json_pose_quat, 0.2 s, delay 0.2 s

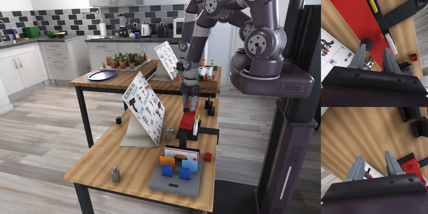R 408 -276 181, 0 1 -100, -92 40 0, 52. L 334 16 146, 2 4 -100, -76 65 1, 44. Base. Camera 205 971 607, 26 -86 -43, -96 -27 -3
{"right": {"position": [0.408, -0.276, 0.181], "rotation": [0.004, -0.546, 0.838, 0.003], "gripper": 0.052}, "left": {"position": [0.334, 0.016, 0.146], "rotation": [0.019, -0.420, 0.907, 0.012], "gripper": 0.044}, "base": [0.000, 0.000, 0.000]}

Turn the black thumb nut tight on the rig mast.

{"right": {"position": [0.408, -0.277, 0.181]}, "left": {"position": [0.347, 0.003, 0.146], "rotation": [0.013, -0.723, 0.691, 0.004]}}
